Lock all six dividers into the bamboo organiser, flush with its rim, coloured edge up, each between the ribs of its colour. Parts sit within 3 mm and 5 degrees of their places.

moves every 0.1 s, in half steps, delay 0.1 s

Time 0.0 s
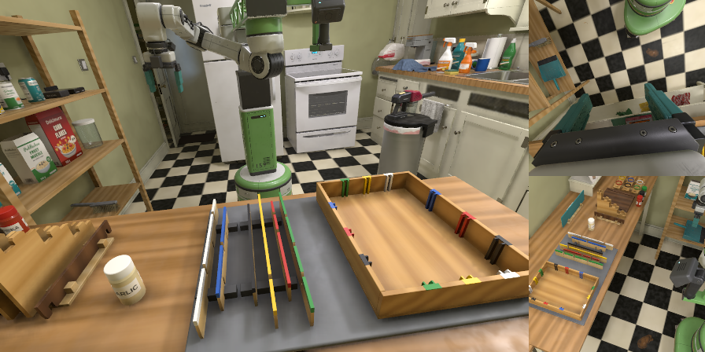C528 R407530488491599509600509499094e427485566

hold
B503502500
B510506500
B520511500
B528516500
B534519500
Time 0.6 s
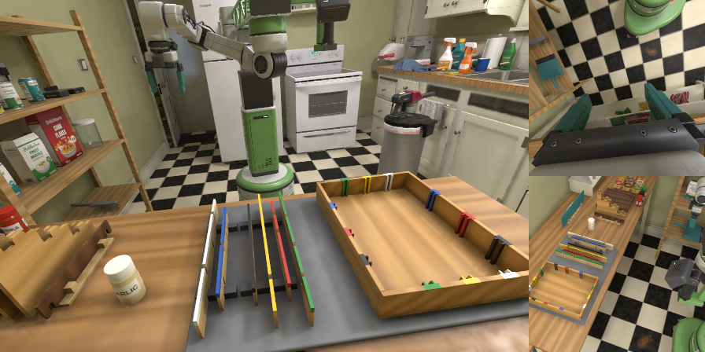C528 R413530481492599509600509499094e433485560

B539522500
B540523500
B539522500
B535519500
B529516499
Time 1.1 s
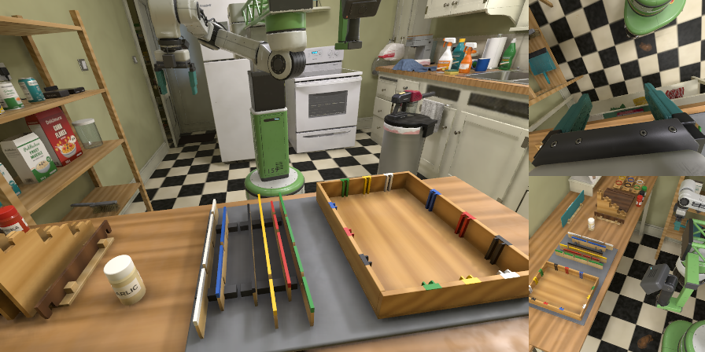C528 R429530463491599509600509499094e449485542

B520512500
B510506500
hold
hold
hold
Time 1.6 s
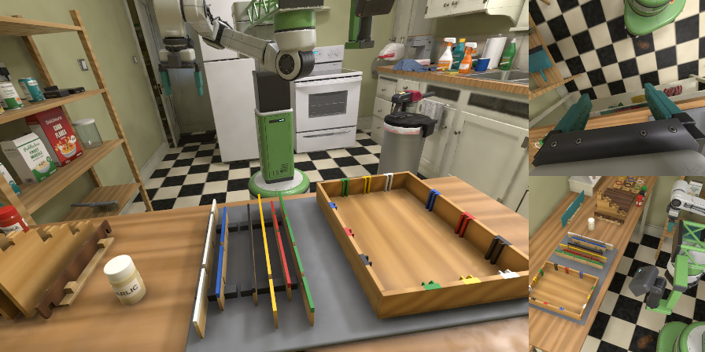C528 R433530459491599509600509499094e453485537

R502500499500500500460
R504500495500496500460
R509502486499488498460
R523510461495468496500
R542516435491448494500
R559524410486428495460e462540451
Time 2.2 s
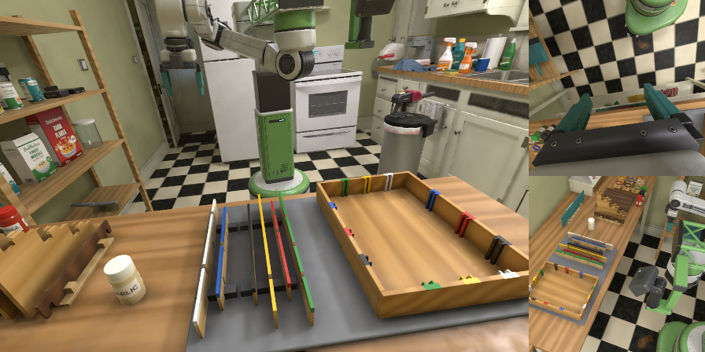C528 R437531453492600505599507515082e449489533

R568528396485414496460e457546437
R572530388483408500460e455554424
R572532385481408504460e458558415
R574536384480408507462e463560408
R574538384481408511500e469558404
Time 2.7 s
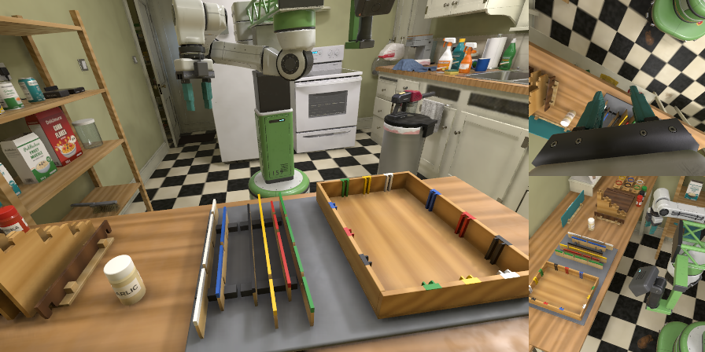C528 R455539425496599486558514580037e438502512

R574538387479408515500e478556405
R574538387477410519500e487550403
R572540385478412524500e491550403
R574544384477412526500
R572544385475412530500e507542401
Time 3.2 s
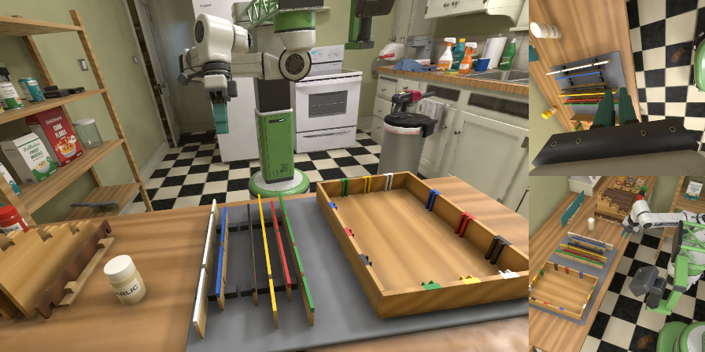C528 R476549395500594466477533592013e435516485

R572546385475414533500e512536407
R571548387474418539500e517532408
R572550385473420542500e523528406
R571550387473420544500
R568550389473424547500
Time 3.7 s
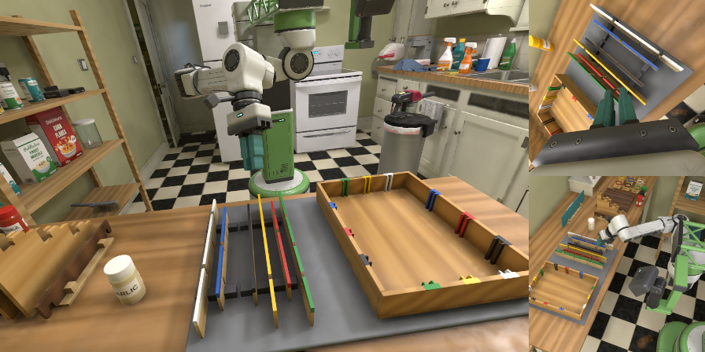C528 R496562365505585447412529538013e441524460

R558546403475436543500
R547538421479450535500
R528524450485468523500
R511512475492484513500
R500504490
